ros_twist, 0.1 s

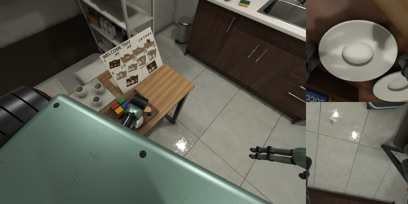R 314 -327 340, 0 0 -100, 0 100 0, 126, tips 0 -75 146, 12 74 147, -12 74 147. L 314 263 35, -9 19 -98, -93 -36 1, 118, tips 0 69 145, 12 -66 147, -12 -66 147. Base. Camera 109 28 802, 42 22 -88, 46 -89 0

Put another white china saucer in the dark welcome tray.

right_twist: {linear: {x: 0.003, y: 0.001, z: -0.001}, angular: {x: 0.00, y: 0.00, z: 0.00}}
right_gripper: {position: 0.126}
right_thumb: {thumb_x: 0.000, thumb_y: 0.000, thumb_z: 0.000}
right_index: {index_x: 0.000, index_y: 0.000, index_z: 0.000}
right_middle: {middle_x: 0.000, middle_y: 0.000, middle_z: 0.000}
left_twist: {linear: {x: 0.001, y: 0.000, z: 0.086}, angular: {x: 0.00, y: 0.00, z: 0.00}}
left_gripper: {position: 0.123}
left_thumb: {thumb_x: 0.000, thumb_y: 0.000, thumb_z: 0.000}
left_index: {index_x: 0.000, index_y: -0.013, index_z: 0.000}
left_middle: {middle_x: 0.000, middle_y: 0.000, middle_z: 0.000}
cmd_vel: {linear: {x: 0.000, y: 0.000}, angular: {z: 0.00}}
